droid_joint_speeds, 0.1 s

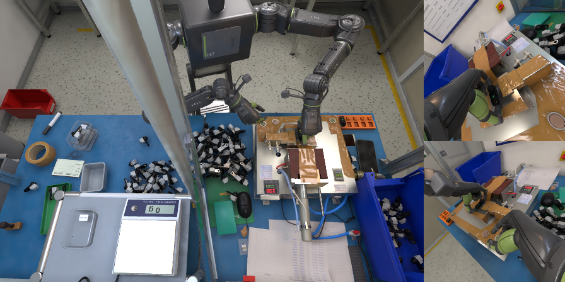R joints 62 24 -64 121 46 -69 102, 408 105 154, -17 74 -65, 99 10 -14, 6, tips 15 32 124, 16 62 126, 7 43 74, -10 40 66, -21 39 59. L joints 101 57 -101 109 68 -59 46, 529 225 127, 2 2 -100, -97 23 -1, 34, tips 15 -13 112, 15 -79 111, 6 -45 64, -10 -42 58, -21 -41 52. Torso joints 445. Base. Camera 863 -198 1014, -41 7 -91, 23 97 -3

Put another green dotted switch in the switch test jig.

[0.00, 0.00, 0.00, 0.00, 0.00, 0.00, 0.00, 0.94, 0.000, 0.000, 0.000, 0.000, 0.000, 0.000, 0.000, 0.000, 0.000, 0.000, 0.000, 0.000, 0.000, 0.000, 0.000, 0.00, 0.00, 0.00, 0.00, 0.00, 0.00, 0.00, 0.67, -0.009, 0.020, 0.000, -0.001, -0.019, 0.004, 0.000, 0.000, 0.000, 0.000, 0.000, 0.000, 0.000, 0.000, 0.000, 0.000, 0.000, 0.000, 0.00]
